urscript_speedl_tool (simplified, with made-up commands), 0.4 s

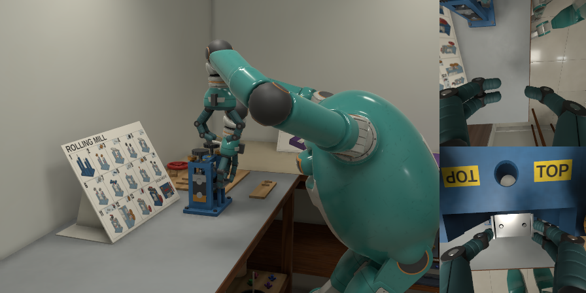R 12 472 1625, -16 98 6, 32 0 95, 62, tips 0 -40 145, 12 40 146, -12 40 147. L 0 294 1386, 0 100 -1, 90 -1 -43, 34, tips 0 26 130, 12 -25 130, -12 -25 130. Base. Camera 1369, 0 22 98, 100 1 0

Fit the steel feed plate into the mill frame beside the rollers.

right: speedl(in_tool([-0.001, 0.002, 0.004, 0.00, 0.00, 0.00]), a=5)
right: rq_move(160)
right: set_thumb([0.000, 0.000, 0.000])
right: set_index([0.000, 0.000, 0.000])
right: set_middle([0.000, 0.000, 0.000])
left: speedl(in_tool([0.000, 0.000, 0.000, 0.00, 0.00, 0.00]), a=5)
left: rq_move(185)
left: set_thumb([0.000, 0.000, 0.000])
left: set_index([0.000, 0.000, 0.000])
left: set_middle([0.000, 0.000, 0.000])
set_base([0.000, 0.000, 0.000])
